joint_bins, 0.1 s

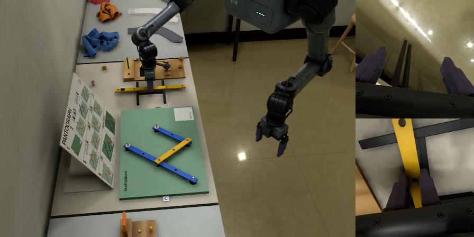R joints -14 41 -5 97 -72 -49 120, 289 -389 24, 0 0 -100, 58 82 0, 21. L joints -31 -3 9 130 14 -99 -23, 242 308 128, 0 0 -100, 0 100 0, 94. Torso joints 536. Base. Camera 1185 871 1220, -48 -56 -67, -76 65 0

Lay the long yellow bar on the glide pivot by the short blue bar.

128 128 128 129 127 128 129 0 128 128 128 128 128 128 128 255 128 128 128 128
